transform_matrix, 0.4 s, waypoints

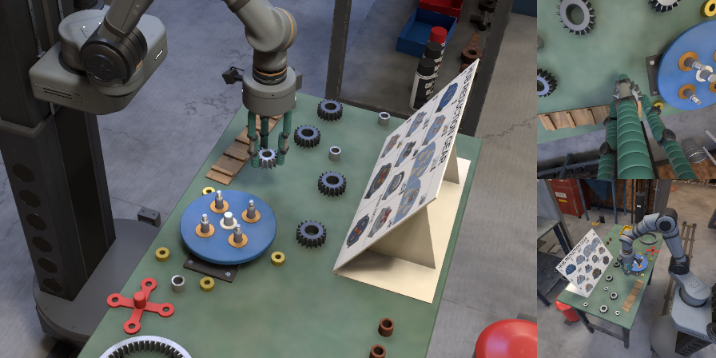R 491 -87 94, 0 0 -100, 49 -87 0, 44. Base. Camera 854 -1175 1135, -22 68 -70, 94 34 3
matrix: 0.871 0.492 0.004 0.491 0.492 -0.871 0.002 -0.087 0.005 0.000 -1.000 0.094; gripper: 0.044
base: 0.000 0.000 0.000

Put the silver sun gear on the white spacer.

matrix: 0.870 0.493 0.003 0.473 0.493 -0.870 0.002 -0.225 0.003 -0.001 -1.000 0.115; gripper: 0.037
